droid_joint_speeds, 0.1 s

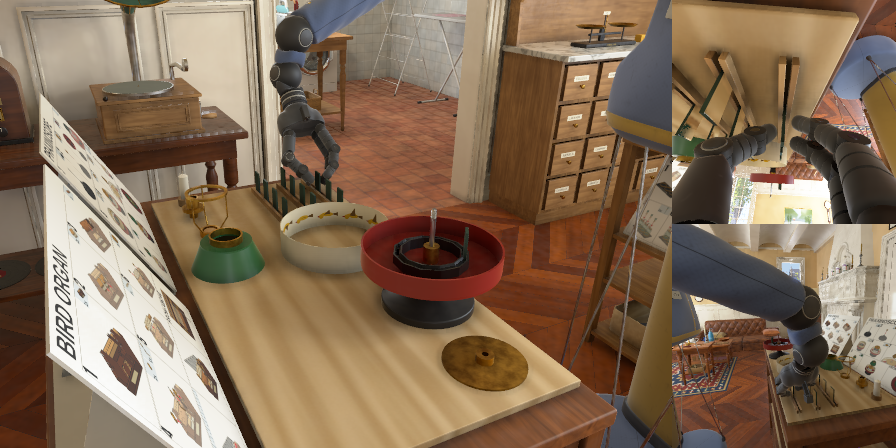R joints 96 66 -119 91 -49 42 -65, 712 -426 59, -7 68 -73, -99 -11 -1, 17, tips 0 -21 177, 15 19 178, -15 19 178. Torso joints 739. Camera 1069 731 493, -30 -86 -42, -94 33 0

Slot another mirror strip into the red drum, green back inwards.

[0.00, 0.00, 0.00, 0.00, 0.00, 0.00, 0.00, 0.93, 0.000, 0.050, 0.000, 0.000, -0.054, 0.002, 0.000, -0.036, 0.002, 0.000]
